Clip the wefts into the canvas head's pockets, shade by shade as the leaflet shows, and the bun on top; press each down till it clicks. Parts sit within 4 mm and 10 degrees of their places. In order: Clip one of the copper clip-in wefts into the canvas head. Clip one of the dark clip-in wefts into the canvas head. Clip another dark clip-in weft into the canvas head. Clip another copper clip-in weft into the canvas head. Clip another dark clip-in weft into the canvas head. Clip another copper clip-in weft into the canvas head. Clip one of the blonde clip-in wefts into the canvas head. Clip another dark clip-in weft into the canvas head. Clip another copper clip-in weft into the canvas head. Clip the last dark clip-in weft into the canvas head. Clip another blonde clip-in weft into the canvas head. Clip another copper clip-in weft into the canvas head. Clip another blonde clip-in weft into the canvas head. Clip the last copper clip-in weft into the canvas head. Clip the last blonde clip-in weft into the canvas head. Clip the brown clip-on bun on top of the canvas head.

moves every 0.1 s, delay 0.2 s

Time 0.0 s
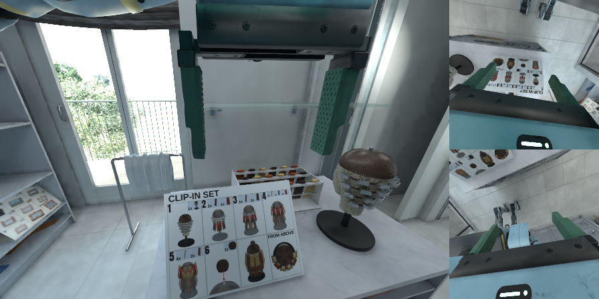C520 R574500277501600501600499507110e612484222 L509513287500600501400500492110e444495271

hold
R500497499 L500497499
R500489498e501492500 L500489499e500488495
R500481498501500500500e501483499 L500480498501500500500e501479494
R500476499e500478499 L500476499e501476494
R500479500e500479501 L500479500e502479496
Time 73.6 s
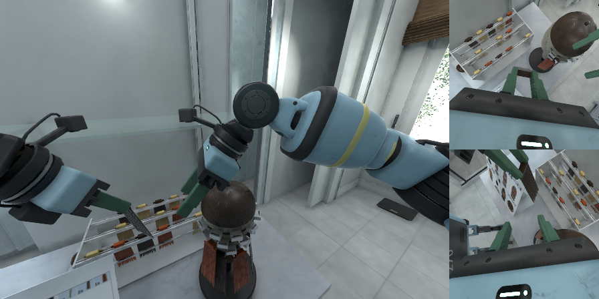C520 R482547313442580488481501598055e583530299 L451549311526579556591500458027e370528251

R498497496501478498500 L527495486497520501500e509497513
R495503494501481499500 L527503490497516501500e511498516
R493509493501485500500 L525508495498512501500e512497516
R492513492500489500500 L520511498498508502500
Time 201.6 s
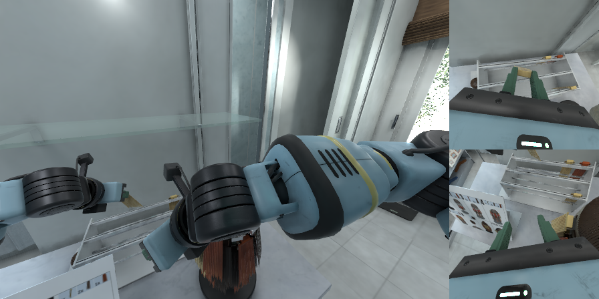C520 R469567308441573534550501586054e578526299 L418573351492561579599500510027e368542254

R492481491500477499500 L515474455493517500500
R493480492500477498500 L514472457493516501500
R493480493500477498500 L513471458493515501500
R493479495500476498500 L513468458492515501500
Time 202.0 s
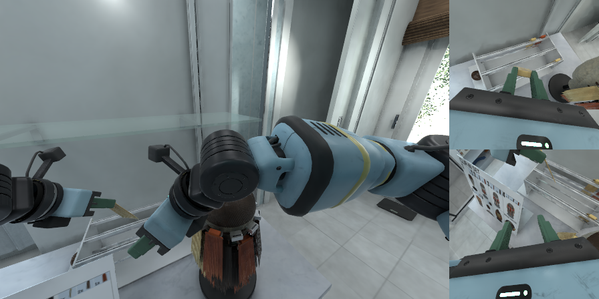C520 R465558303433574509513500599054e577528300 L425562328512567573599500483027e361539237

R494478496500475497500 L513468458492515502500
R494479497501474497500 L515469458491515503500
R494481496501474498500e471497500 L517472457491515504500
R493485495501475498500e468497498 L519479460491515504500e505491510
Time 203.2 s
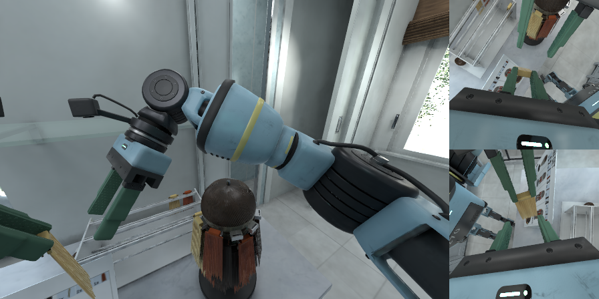C520 R455544294457578454427501569054e546532299 L444543287531588537576500435027e364529240

R499502499500500500500
hold
hold
hold
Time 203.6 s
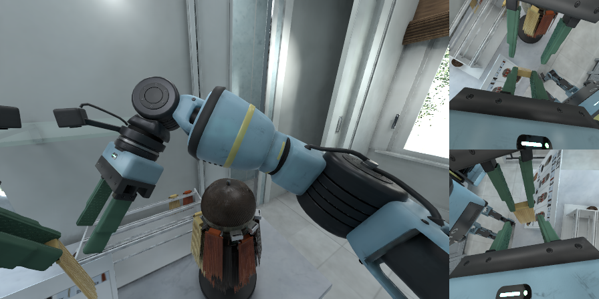C520 R453546293458578453425501567054e544533299 L446545287532588535575500433027e365530241

B500500498
B502497488
B505493471
B508489454
B510487443
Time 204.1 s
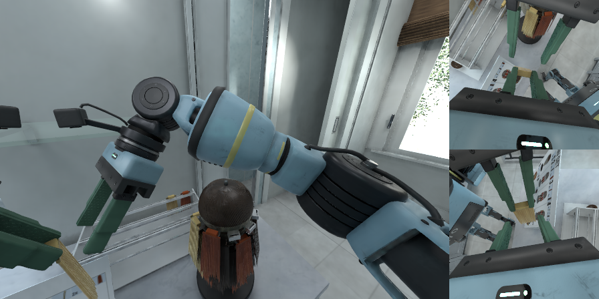C520 R453546293459578453426501567054e543533300 L446545287532588536575500433027e364530240

B510486442
B508488449
B506492464
B503496483
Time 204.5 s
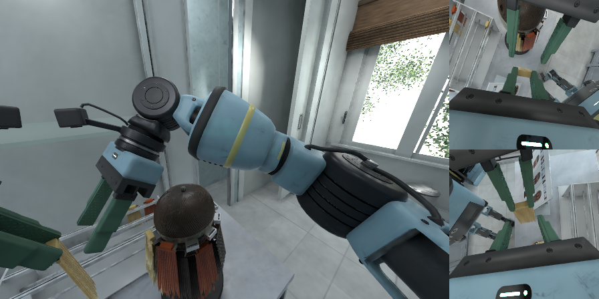C520 R453546293458578453426501567054e541533299 L446545287532588535575500433027e363530237

hold
hold
hold
hold
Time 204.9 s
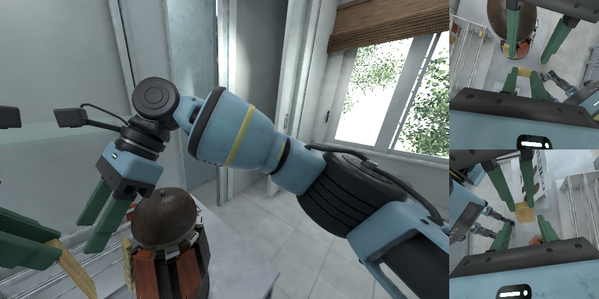C520 R453546293458578453426501567054e544533299 L446545287532588535575500434027e365530241

hold
R497504498
R493508495500501500500
R492512493
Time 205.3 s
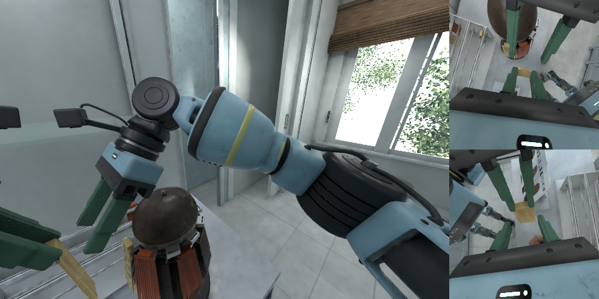C520 R453546293458578453426501567054e544533299 L446545287532588535575500433027e364530241

R493512493
R495510494
R496508495
R497506496
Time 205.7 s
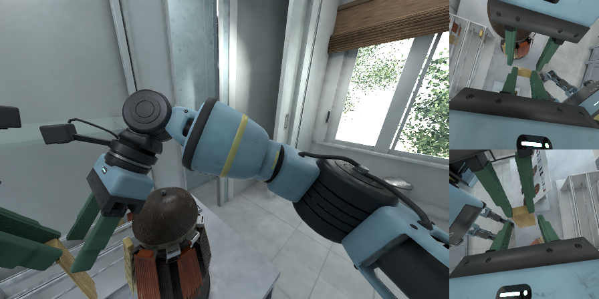C520 R449552289458578453426501567054e542536300 L446545287532588535575500433027e365530241

R497504497
hold
R500501500
R501500500500500500479
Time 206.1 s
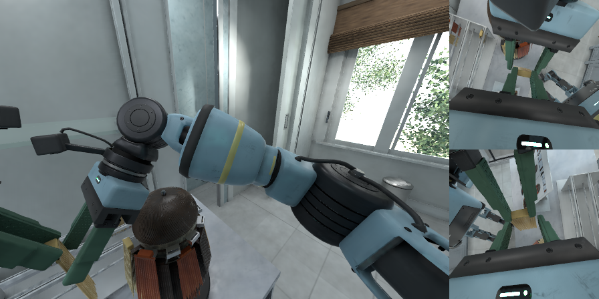C520 R448554288458578453426501567054e542537300 L446545287532588535575500433027e365530241

R500500500
hold
hold
hold
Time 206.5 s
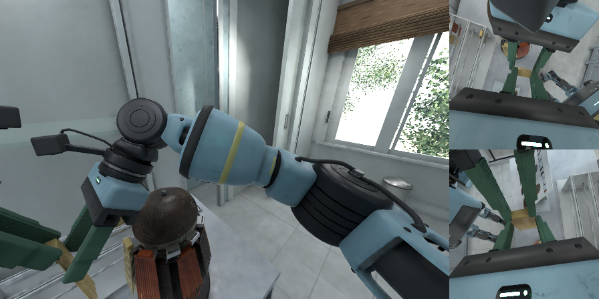C520 R448554288458578453426501567046e542537300 L446545287532588535575500434027e365530241

hold
L500500500500500500515
L500500500500500500512
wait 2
R502502502 L499497499
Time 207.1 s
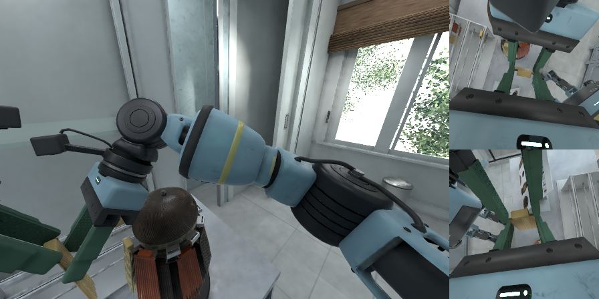C520 R448554288458578453426501567045e542537300 L446545287532588535575500434039e365530241

R506506505 L497493497
R512511508499503501500 L492489498501498499500e499504499
R518516508499508501500 L486487501501494499500
R521520505500515500500e541507508 L481489506501490499500
R523520499500521500500 L477494512502486499500
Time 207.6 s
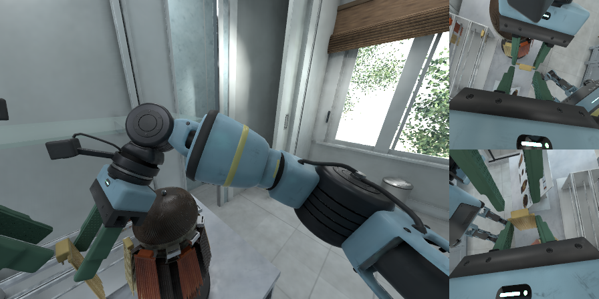C520 R452557291456577454429501570045e549541302 L444542286532587537576500435039e364531240

R522519494500525499500 L476503517502484499500
R521518493500528499500 L476512523502482499500
R519516495500528498500 L477520529502481499500
R517515497500526498500e527480494 L480528533501482500500
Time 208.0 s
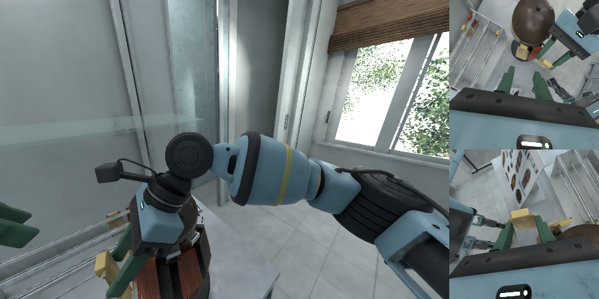C520 R460565290445577469451501587045e564542304 L435541291526586544587500450039e362533237

R515514501500524497500 L482534535501482500500
R514513505500521497500 L484537536501482500500
R513514510500519497500 L484538536502483500500
R513516513500519497500 L484539537502484500500e502509510
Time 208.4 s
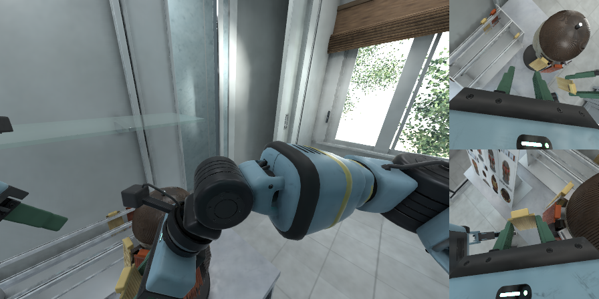C520 R468572289440580495493501600045e578533301 L425554306512585551598499479039e361539239

R512514514500519497500 L483538538503483500500
R510512512500519498500 L483536539503483501500
R509510510500519499500 L481534539503482501500
R508509507500520499500 L480530539503482500500
